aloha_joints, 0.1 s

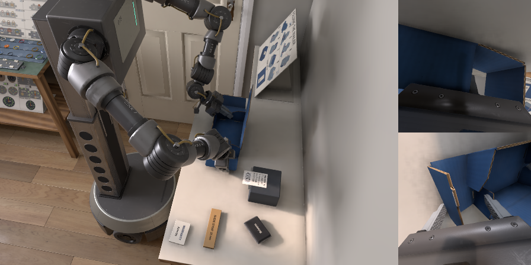R joints 65 35 -106 89 -31 -11 135, 527 -159 39, 20 43 -88, -3 90 43, 88. L joints 68 9 -138 97 -10 -78 146, 511 94 36, 80 -4 -60, 5 100 0, 2. Torso joints 869. Base. Camera 542 -981 1156, -10 64 -76, 99 16 0
[1.189, 0.157, -2.405, 1.690, -0.177, -1.359, 2.544, 0.02, 1.138, 0.609, -1.843, 1.550, -0.546, -0.190, 2.350, 0.80, 0.869, 0.000, 0.000, 0.000]

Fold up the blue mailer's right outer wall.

[1.188, 0.154, -2.409, 1.683, -0.175, -1.355, 2.546, 0.00, 1.144, 0.639, -1.820, 1.629, -0.522, -0.235, 2.341, 0.80, 0.869, 0.000, 0.000, 0.000]
